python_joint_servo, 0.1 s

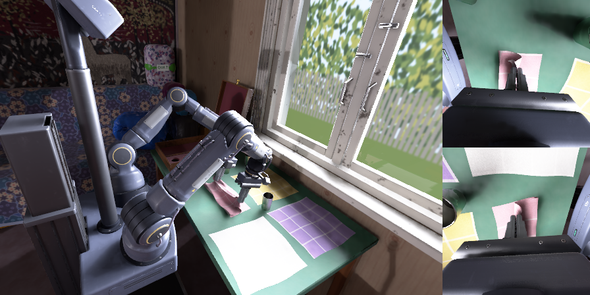R joints -13 50 -2 81 -13 73 -68, 471 -109 47, -33 0 -94, -94 1 33, 1. L joints -3 53 21 81 -29 77 -54, 466 76 46, -33 1 -94, 94 -2 -33, 2. Torso joints 418. Base. Camera -26 -688 669, 49 75 -45, 85 -52 6
right.servo_j([-0.232, 0.867, -0.034, 1.417, -0.235, 1.278, -1.178])
right.gripper.move(0.001)
left.servo_j([-0.051, 0.930, 0.370, 1.407, -0.506, 1.349, -0.941])
left.gripper.move(0.002)
torso.move(0.418)
base.move(0.000, 0.000, 0.000)

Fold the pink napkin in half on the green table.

right.servo_j([-0.224, 0.895, -0.035, 1.394, -0.236, 1.277, -1.184])
right.gripper.move(0.000)
left.servo_j([-0.049, 0.955, 0.363, 1.385, -0.511, 1.347, -0.949])
left.gripper.move(0.005)
base.move(0.000, 0.000, 0.001)
